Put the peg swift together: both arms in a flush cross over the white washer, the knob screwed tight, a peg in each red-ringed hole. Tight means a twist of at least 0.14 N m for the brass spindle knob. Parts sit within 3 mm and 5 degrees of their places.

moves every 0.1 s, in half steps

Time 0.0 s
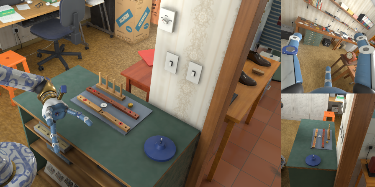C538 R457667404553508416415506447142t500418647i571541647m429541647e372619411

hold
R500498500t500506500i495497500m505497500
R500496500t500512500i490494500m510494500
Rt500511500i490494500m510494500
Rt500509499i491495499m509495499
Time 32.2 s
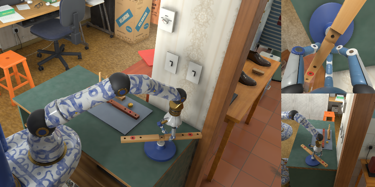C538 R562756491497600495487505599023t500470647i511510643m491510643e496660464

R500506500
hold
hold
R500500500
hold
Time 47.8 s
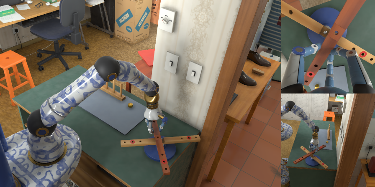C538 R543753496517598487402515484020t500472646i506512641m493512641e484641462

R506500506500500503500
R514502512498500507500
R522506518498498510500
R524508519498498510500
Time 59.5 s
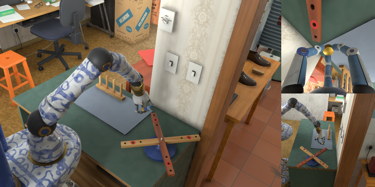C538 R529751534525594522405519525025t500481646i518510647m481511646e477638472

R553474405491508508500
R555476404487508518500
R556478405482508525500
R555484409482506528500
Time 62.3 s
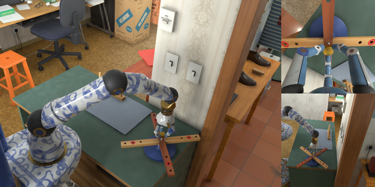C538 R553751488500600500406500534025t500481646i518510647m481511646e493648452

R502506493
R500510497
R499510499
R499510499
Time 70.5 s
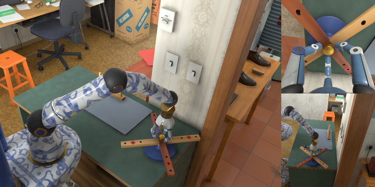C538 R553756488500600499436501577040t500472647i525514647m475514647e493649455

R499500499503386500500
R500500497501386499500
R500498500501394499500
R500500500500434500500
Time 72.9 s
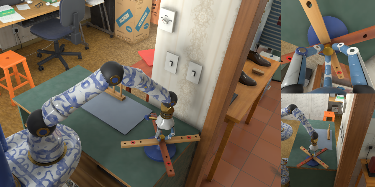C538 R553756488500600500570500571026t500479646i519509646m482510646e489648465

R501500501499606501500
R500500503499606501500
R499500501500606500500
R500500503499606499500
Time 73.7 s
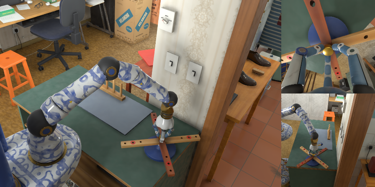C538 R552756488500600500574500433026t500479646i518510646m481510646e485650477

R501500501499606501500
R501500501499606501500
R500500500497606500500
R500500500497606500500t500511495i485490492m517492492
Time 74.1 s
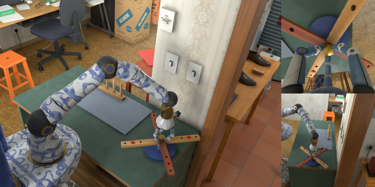C538 R552756488499600500507500400026t500480646i518510646m481510646e483652482

R499500501500606500500
R499502501500608500500
R500500500499600501500
R501500501499562501500
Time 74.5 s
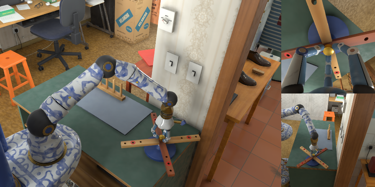C538 R552756488499600500444500417026t500480646i520509647m482511646e481655487

R501500501500524500500i483491491m514490492
R500500500
hold
Rt500508497i487494494m511493495
Rt500503499i495498499m504498499
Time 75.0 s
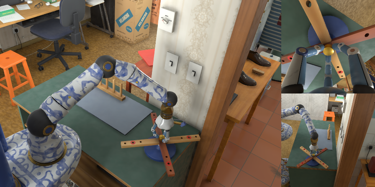C538 R552756488500600500436500423026t500480646i520510646m482511646e480655488

R500498500500494500500t500499500i501500500m500501500
R500498500500486500500t500499500i501500500m499501500
R500500500500470500500t500498500i501501500m498501500
R500500500500438500500t500498500i502501500
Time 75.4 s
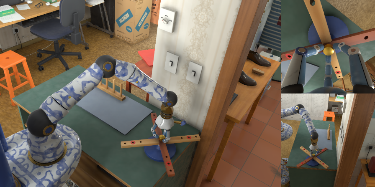C538 R552756488500600500444500417030t500478646i522511647m480512647e481655487

R500500500501406499500t500496500i503502500m497502500
R500500500501392499500t500498500
R500500500501388499500t500498500m497501500
R500500500500386500500t500498501i501501500
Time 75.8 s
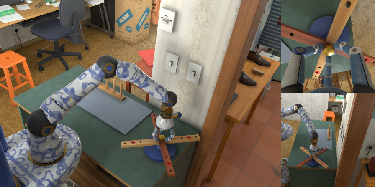C538 R552756488500600500514500401037t500475646i524513647m478514647e482652482

R501498499501386499500
R500498500501388499500m499500500
R500500500500388500500t500499500i500501500
R500498500501388501500
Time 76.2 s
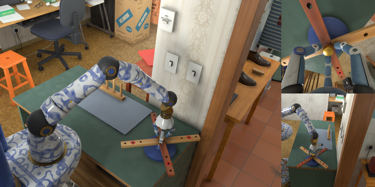C538 R552756488500600499582500442039t500473647i525513647m476514647e485650476

R501498499501386501500
R500500497503388500500
R500500500501386499500
R500500500501388499500
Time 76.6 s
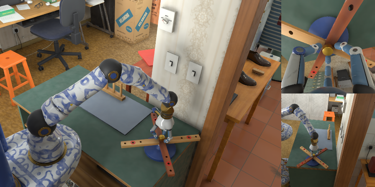C538 R553756488500600500598500522040t500472647i525514647m476514647e487648470

R500498500501388499500
R500500500501388501500
R500500500500386500500
R500500500500386500500
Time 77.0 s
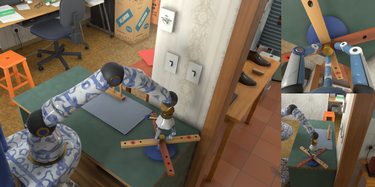C538 R553756488500600500560500580040t500472647i525514647m476514647e489648464

R500498500501386499500
R500500500503388500500
R500500500503388500500
R500500500500388500500
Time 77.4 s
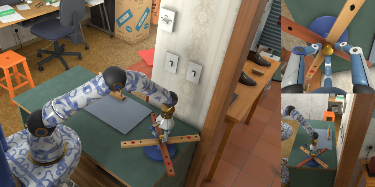C538 R553756488500600500472500596040t500472647i525514647m476514647e492649457

R499500499500386500500
R500500500503388500500
R501500499503388500500
R501498499501388499500
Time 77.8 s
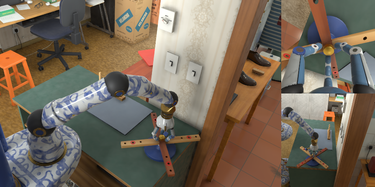C538 R553756488499600500411499545040t500472647i525514647m476514647e494651451

R500500500501396499500
R499500499500432500500
R500500500500474500500
hold
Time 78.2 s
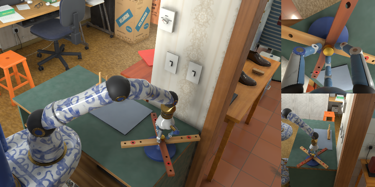C538 R553756487500600499400500496040t500472647i525514647m476514647e495652448

hold
Rt500503500i496498500m503498500
R497498500500504500500t500505500i494497500m505497500
R497500500500510500500t500505500
R500500500500520500500t500505500i494497500m505497500
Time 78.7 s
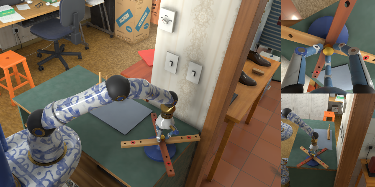C538 R553756488500600500400500500031t500477647i520512647m480512647e495652448

R500500500500550500500t500505500i498499500m505497500
R500500500500584500500t500503499i494497498m505497498
R500502500499604501500t500507496i487494493m511493494
R500502500499606501500t500512494i481491490m516490490
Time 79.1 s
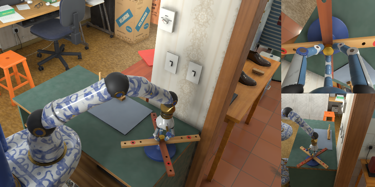C538 R553756488500600500409500541028t500478647i520510648m481511647e494650452

R500500500497606500500
R500500500497606500500
R500500500499608501500
R500500500500606500500m515490492
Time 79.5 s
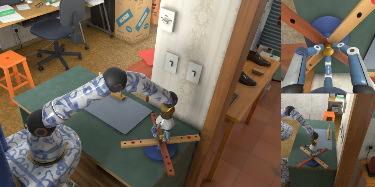C538 R553756488499600500473500596026t500479646i519510647m482511646e492649458

R500500500499604499500
R499500501497606500500
R500500503499606501500i481493491
R501500501499606501500
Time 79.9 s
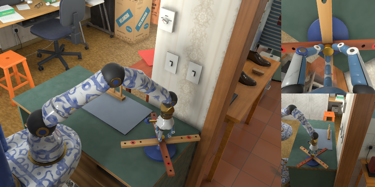C538 R553756488500600500547501588026t500479646i519510647m482510646e490648464

R500498500500606500500
R500500500499608499500
R500500500497606500500
R501500501499604501500
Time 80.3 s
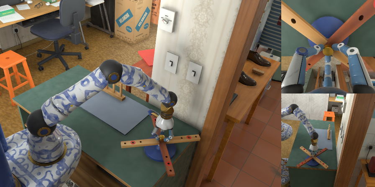C538 R553756487500600500592500540026t500479646i519510646m482510646e487649470

R501500501500606500500
R499500501500606500500
R499500501499606501500
R500500500499606501500
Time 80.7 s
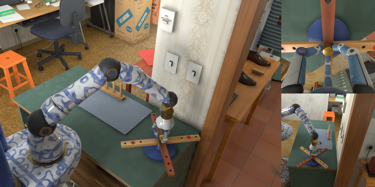C538 R553756488499600500590501457026t500479646i518510646m481510646e485650475

R500500500497606500500
R500500500497608500500
R499500501499608499500
R499500501500606500500
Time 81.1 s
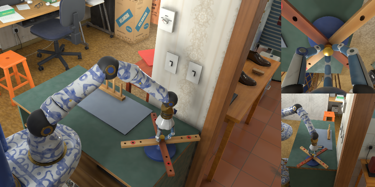C538 R552756488500600500534500406026t500479646i518511646m481510646e483652481

R499500501499606501500
R499500501499604501500
R499500501497604500500i483492492m517492492
R499500501499598501500e488518531
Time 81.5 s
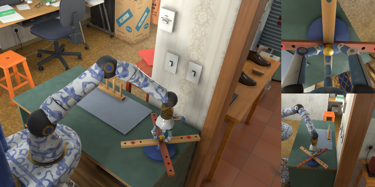C538 R552756488499600500460500408026t500480646i518511647m481511646e481654486

R499500501500564500500
R499500501500526500500
hold
hold
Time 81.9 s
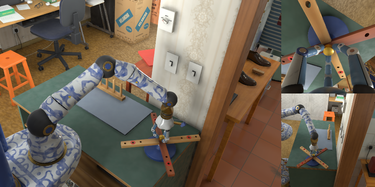C538 R552756488500600500435500424026t500480646i519511647m482511646e480656489

R499500501500496500500t500508497i486494494m512492494
R499500501500492500500t500503499i495498498m504497498
R499500501500484500500t500499500i501500500m499500500
R499500501500470500500t500499500i501500500m499501500
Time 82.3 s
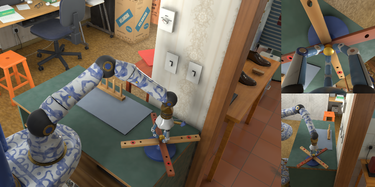C538 R552756488500600500439500421028t500479646i520512647m481511647e480656489

R499500501500436500500t500498500i501500500m499501500
R500500500500404500500t500498500i501500500m498502500
R500500500500388500500t500495500i504502499m496503500
R501498499501386499500i504502499m496502500
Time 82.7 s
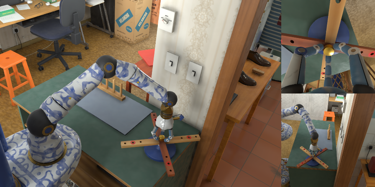C538 R552756488500600499494499400033t500476646i522513647m479513647e482653485

R501498499501386499500
R500500500503388500500t500498500i501500500
R500498500501388501500
R500498497500388500500
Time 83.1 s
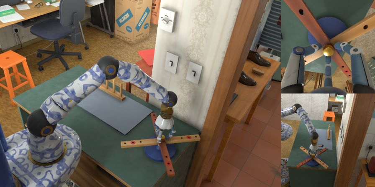C538 R552756488499600500569500427040t500472646i525514647m476514647e484651479

R500500497501386499500
R500500500501386499500
R500498500503386500500
R500500500501388501500
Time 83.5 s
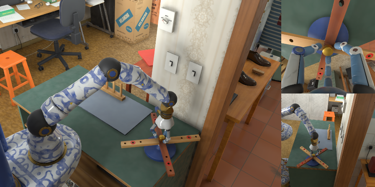C538 R552756488500600500600500501040t500472646i525514647m476514647e486649472

R500500500500388500500
R500500500501386499500
R500498500503386500500
R501498499501386501500
